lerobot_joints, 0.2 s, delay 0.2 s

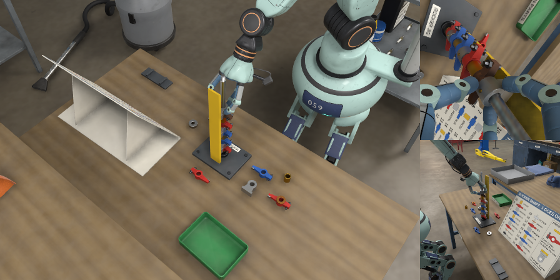R joints 35 -2 133 67 21 -85, 381 -197 245, 54 -8 -84, 83 -12 55, 34, tips 0 -24 147, 22 13 146, -22 13 146. Torso joints 205. Base. Camera 1076 217 1171, -49 -33 -80, -53 85 -2
{"j1.pos": 34.8, "j2.pos": -1.6, "j3.pos": 133.2, "j4.pos": 66.5, "j5.pos": 20.9, "j6.pos": -84.6, "grip.pos": 24, "thumb_x.pos": 0.0, "thumb_y.pos": -24.3, "thumb_z.pos": 146.6, "index_x.pos": 21.5, "index_y.pos": 12.6, "index_z.pos": 146.4, "middle_x.pos": -21.9, "middle_y.pos": 12.7, "middle_z.pos": 146.4, "t1.pos": 205.0, "forward.pos": 0.0, "left.pos": 0.0, "turn_left.pos": 0.0}

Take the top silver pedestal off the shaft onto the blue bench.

{"j1.pos": 34.8, "j2.pos": -1.6, "j3.pos": 133.2, "j4.pos": 66.5, "j5.pos": 20.9, "j6.pos": -84.6, "grip.pos": 10, "thumb_x.pos": 0.0, "thumb_y.pos": -16.6, "thumb_z.pos": 143.9, "index_x.pos": 13.5, "index_y.pos": 7.8, "index_z.pos": 144.0, "middle_x.pos": -14.5, "middle_y.pos": 8.3, "middle_z.pos": 143.8, "t1.pos": 205.0, "forward.pos": -0.2, "left.pos": 0.1, "turn_left.pos": 0.0}
